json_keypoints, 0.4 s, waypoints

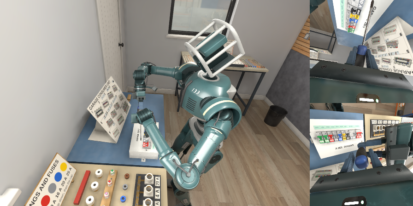R 393 -5 254, 0 51 -86, 0 86 51, 44. L 397 21 219, 1 -70 -71, 100 -1 2, 27. Base. Camera 473 729 847, -17 -80 -58, -98 17 6
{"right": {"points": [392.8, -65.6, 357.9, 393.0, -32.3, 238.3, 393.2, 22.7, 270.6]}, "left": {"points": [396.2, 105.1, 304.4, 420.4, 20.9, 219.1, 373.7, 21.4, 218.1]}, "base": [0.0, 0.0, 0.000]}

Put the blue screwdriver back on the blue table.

{"right": {"points": [391.2, -96.8, 401.9, 392.0, -64.7, 282.0, 392.6, -9.4, 313.8]}, "left": {"points": [405.3, 103.0, 312.3, 412.1, 22.1, 223.3, 392.1, 23.4, 222.9]}, "base": [-0.1, -0.2, 0.000]}
